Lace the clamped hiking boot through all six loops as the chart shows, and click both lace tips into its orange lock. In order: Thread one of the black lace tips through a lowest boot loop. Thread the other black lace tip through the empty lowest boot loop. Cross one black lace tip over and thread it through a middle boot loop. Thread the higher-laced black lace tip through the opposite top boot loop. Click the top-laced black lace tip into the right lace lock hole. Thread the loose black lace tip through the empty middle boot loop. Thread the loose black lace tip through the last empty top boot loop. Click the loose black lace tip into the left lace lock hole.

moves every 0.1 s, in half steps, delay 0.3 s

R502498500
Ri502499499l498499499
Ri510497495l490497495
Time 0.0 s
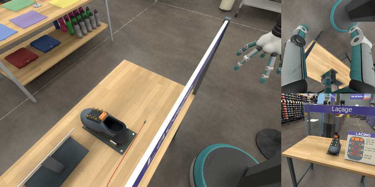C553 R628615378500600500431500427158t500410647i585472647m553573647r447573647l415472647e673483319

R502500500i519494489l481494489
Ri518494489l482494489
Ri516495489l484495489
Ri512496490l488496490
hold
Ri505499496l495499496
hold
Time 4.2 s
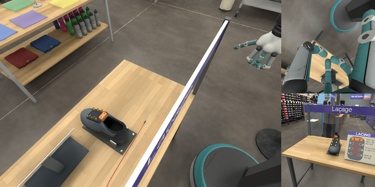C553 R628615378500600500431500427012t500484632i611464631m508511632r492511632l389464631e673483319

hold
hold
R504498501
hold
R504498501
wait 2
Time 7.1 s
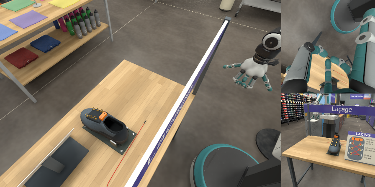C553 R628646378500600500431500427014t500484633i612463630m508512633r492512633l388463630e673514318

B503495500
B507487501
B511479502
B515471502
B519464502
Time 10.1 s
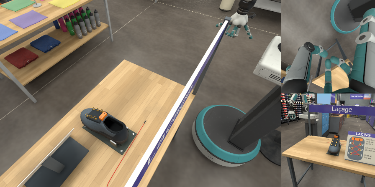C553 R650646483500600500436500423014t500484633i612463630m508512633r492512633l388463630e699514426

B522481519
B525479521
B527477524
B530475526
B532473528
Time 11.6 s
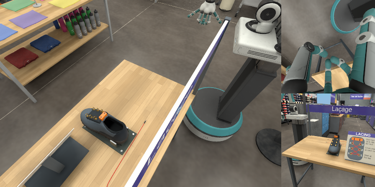C553 R611646523500600500462500407014t500484633i612463630m508512633r492512633l388463630e676514481

B553456546
B554455547
B556455548
B557454549
B558453550
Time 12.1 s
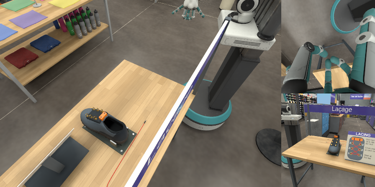C553 R586646539500600500479500402014t500484633i612463630m508512633r492512633l388463630e657514509

B559453550
B559452551
B559452551
B560452551
B560452551
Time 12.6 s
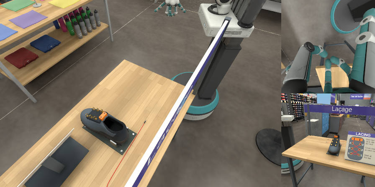C553 R555646551500600500497500400014t500484633i612463630m508512633r492512633l388463630e631514535

B560452552
B560452552
B559452551
B559452550
B558452550
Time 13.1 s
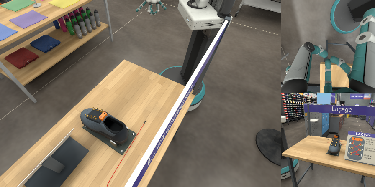C553 R520646558500600500516500401014t500484633i612463630m508512633r492512633l388463630e598514556

B558453550
B557454549
B556455548
B554456547
B553457546
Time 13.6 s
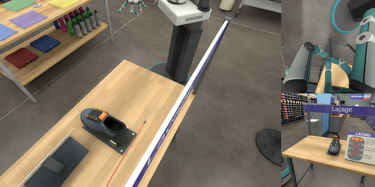C553 R490646559500600500533500406014t500484633i612463630m508512633r492512633l388463630e563514571

B552457545
B551458544
B549460542
B547462540
B545463539
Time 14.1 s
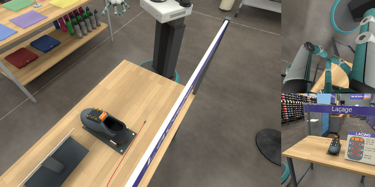C553 R458646553500600500549500413014t500484633i612463630m508512633r492512633l388463630e528514579

B543464538
B541466536
B539468534
B537469532
B534471530
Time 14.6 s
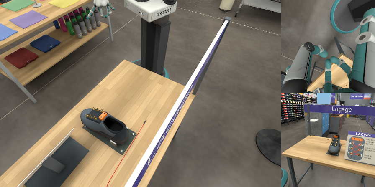C553 R430646543500600500563500422014t500484633i612463630m508512633r492512633l388463630e498514580

B532473528
B529475526
B527477523
B524479521
B522482519
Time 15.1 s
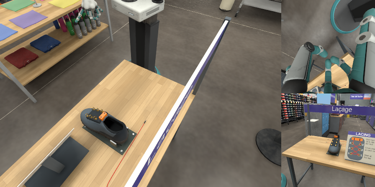C553 R413646535500600500571500429014t500484633i612463630m508512633r492512633l388463630e474514578

B519484517
B516486514
B513488512
B511491510
B508493507
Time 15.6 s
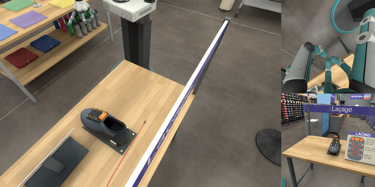C553 R401646527500600500576500435014t500484633i612463630m508512633r492512633l388463630e459514575

B505495504
hold
B502499503
B505497508
B509493516
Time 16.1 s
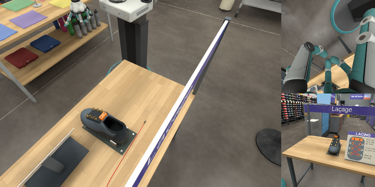C553 R397646524500600500578500437014t500484633i612463630m508512633r492512633l388463630e452514574

B513490523
B517487529
B521485535
B525482542
B528480549
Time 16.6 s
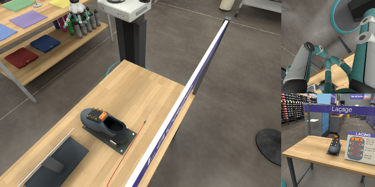C553 R395646519500600500581500442014t500484633i612463630m508512633r492512633l388463630e449514572

B532477554
B535475559
B538473564
B541472569
B544471573
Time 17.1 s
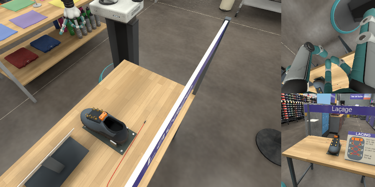C553 R392646502500600500590500457014t500484633i612463630m508512633r492512633l388463630e436514564

B546470576
B547468579
B548467582
B550467584
B551466584
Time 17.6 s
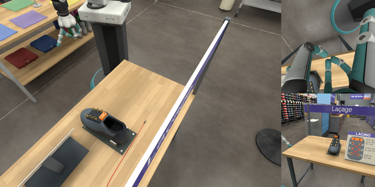C553 R392646477500600500598500480014t500484633i612463630m508512633r492512633l388463630e418514547

B551466585
B551466585
B551467585
B550467583
B549467581
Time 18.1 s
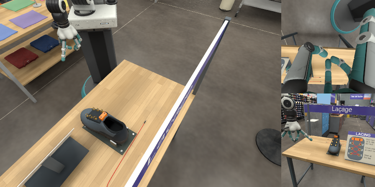C553 R402646444500600500599500514014t500484633i612463630m508512633r492512633l388463630e404514522

B547468579
B546469577
B544471573
B541472569
B538474565
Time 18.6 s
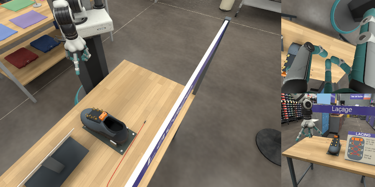C553 R418646421500600500591500541014t500484633i612463630m508512633r492512633l388463630e399514493

B535475560
B532477554
B528480548
B525483542
B521485536
